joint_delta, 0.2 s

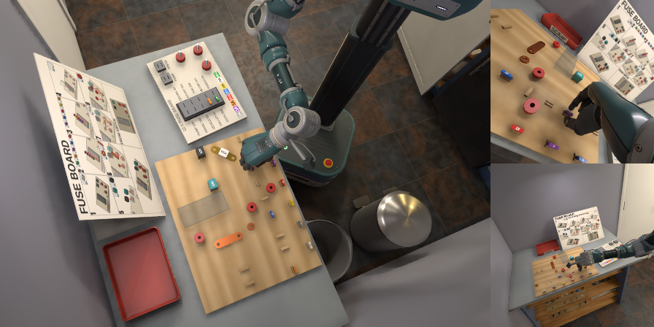R joints 13 30 -34 103 -8 -91 82, 498 -226 33, 4 -4 -100, 66 -75 6, 5, tips 15 32 124, 15 62 125, 6 44 75, -10 40 66, -21 39 60. Torso joints 872. Base. Camera 839 -220 1045, -32 -3 -95, -33 94 8

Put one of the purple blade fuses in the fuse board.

R500500500500500500500495t499504500i500495500m500500500r500499499l500500500 B500500500
